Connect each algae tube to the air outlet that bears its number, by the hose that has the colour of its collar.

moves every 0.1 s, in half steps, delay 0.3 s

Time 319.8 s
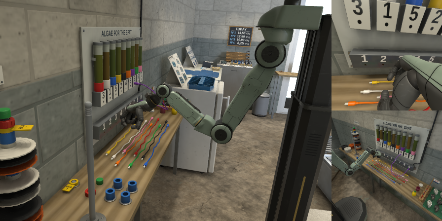C519 R463627554476588459417503556018t522531629i523582631m508552589r486549580e576616540

R481556423496470501500
R479558432496474501500
R476554458496482501500
R477544483498492502500
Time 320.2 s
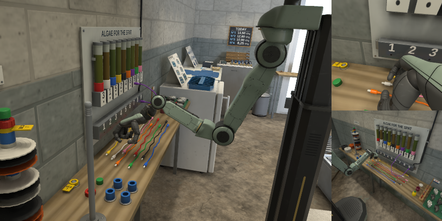C519 R459641533488586451405505532018t522531629i523582631m508552589r486549580e577617536

R486524497
R496506501
hold
hold
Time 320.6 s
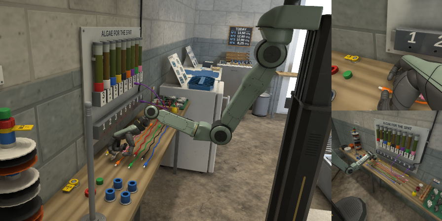C519 R456651527493586449403506523018t522531629i523582631m508552589r486549580e574616536

R498516502500502500500t500501500i500498500
R496534501500504500500t500504500i501495500
R496540499500504500500t500504500i501495500
R498538500500504500500t500504500i501495500
